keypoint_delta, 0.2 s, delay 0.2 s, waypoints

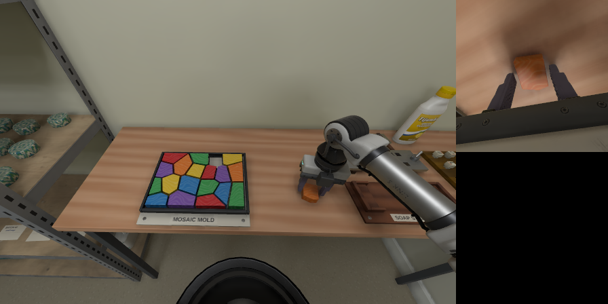R 257 472 307, 0 100 0, 97 0 -24, 55. Base. Camera 502, 0 71 70, 100 0 0

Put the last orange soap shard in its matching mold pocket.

R499499500516500497487500505 B500500500
